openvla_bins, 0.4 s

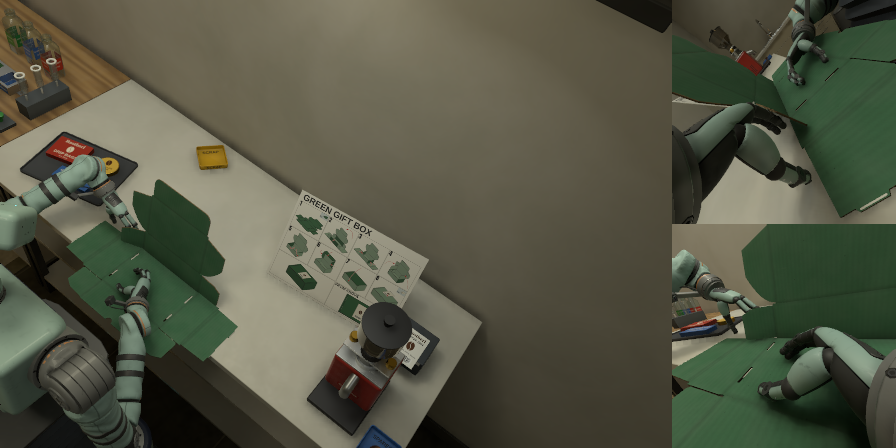R -609 164 1595, -74 -19 64, 60 -64 49, 51, tips 17 10 105, 18 73 105, 7 73 105. L -659 7 1683, -4 70 72, -84 -41 36, 66, tips 12 1 104, 17 -78 105, 3 -79 105. Base. Camera 2316, 19 -61 -77

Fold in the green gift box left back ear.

128 128 128 128 128 128 175 128 128 128 128 128 128 128 128 128 144 157 100 128 128 128 211 128 128 128 128 128 128 128 128 128 128 128 128
